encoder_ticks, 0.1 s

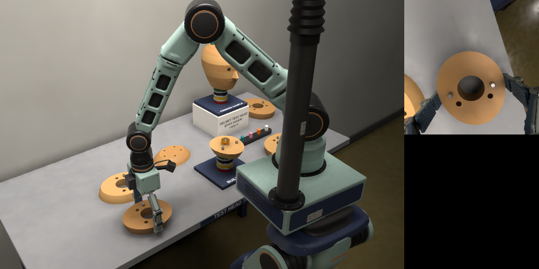R joints -60 40 3 115 -4 25 153, 236 386 23, 0 0 -100, -100 -4 0, 126. Torso joints 341. Base. Camera -661 691 851, 76 -42 -50, -49 -87 -1
1369,2508,2078,3354,2004,2332,3789,126,341,0,0,2048

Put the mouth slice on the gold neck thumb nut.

1411,2450,2099,3387,1985,2359,3714,115,341,0,0,2048
